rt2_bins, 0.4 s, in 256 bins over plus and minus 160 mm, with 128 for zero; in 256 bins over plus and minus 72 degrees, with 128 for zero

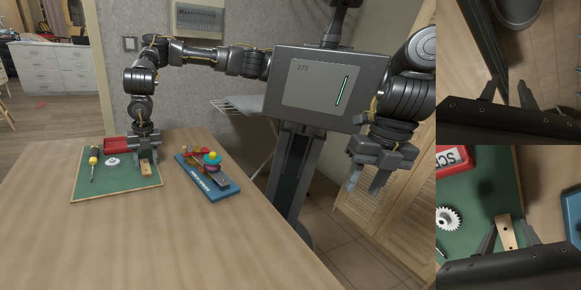R 466 -491 24, 0 0 -100, -73 68 0, 50. L 472 144 172, 0 0 -100, -26 96 0, 42. Base. Camera 970 -20 462, -82 -33 -47, -41 91 8

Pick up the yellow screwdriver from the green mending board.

0 132 122 151 128 128 128 139 128 128 128 128 128 128 158 128 128 128
